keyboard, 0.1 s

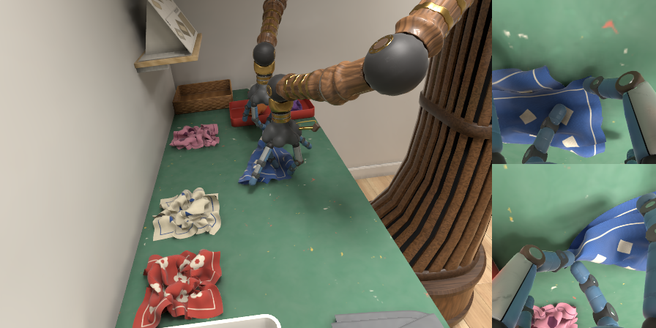R 17 569 1198, -7 100 0, -72 -5 -69, 0, tips 0 -12 176, 116 0 177, 0 7 173, -116 0 177. L 64 613 952, -2 100 1, 69 2 -73, 43, tips 0 32 179, 145 0 158, 0 -31 179, -145 0 158. Base. Camera 644, -5 52 85, 99 10 0

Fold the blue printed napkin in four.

L> d2 s1
